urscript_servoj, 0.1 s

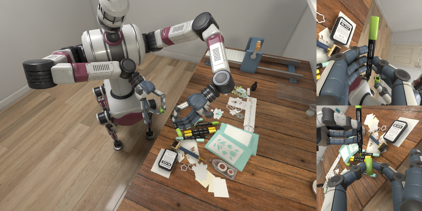R joints 145 15 79 117 50 63 39, 657 108 156, 69 42 -59, 5 -84 -54, 7, tips 0 -13 143, 23 85 142, 0 12 146, -23 85 142. L joints 159 32 35 73 8 -60 68, 759 140 170, 5 -81 -59, -29 -58 76, 6, tips 0 14 144, 23 -10 147, 0 -10 147, -23 -10 146. Torso joints 33. Camera 1162 -71 714, -67 22 -71, 34 94 -3
servoj([2.5251, 0.2649, 1.3812, 2.0431, 0.8670, 1.1050, 0.6875]) # right
rq_move(240) # right
set_thumb([0.000, -0.013, 0.143]) # right
set_index([0.023, 0.085, 0.142]) # right
set_middle([0.000, 0.012, 0.146]) # right
set_ring([-0.023, 0.085, 0.142]) # right
servoj([2.7734, 0.5621, 0.6194, 1.2809, 0.1480, -1.0518, 1.1787]) # left
rq_move(242) # left
set_thumb([0.000, 0.014, 0.144]) # left
set_index([0.023, -0.010, 0.147]) # left
set_middle([0.000, -0.010, 0.147]) # left
set_ring([-0.023, -0.010, 0.146]) # left
set_torso([0.033])

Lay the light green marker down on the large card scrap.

servoj([2.5482, 0.3097, 1.3240, 1.9481, 1.0064, 1.0246, 0.4656]) # right
rq_move(255) # right
set_thumb([0.000, 0.020, 0.121]) # right
set_middle([0.000, -0.038, 0.103]) # right
rq_move(255) # left
set_thumb([0.000, -0.021, 0.122]) # left
set_index([0.023, 0.013, 0.135]) # left
set_middle([0.000, 0.011, 0.136]) # left
set_ring([-0.023, 0.011, 0.135]) # left
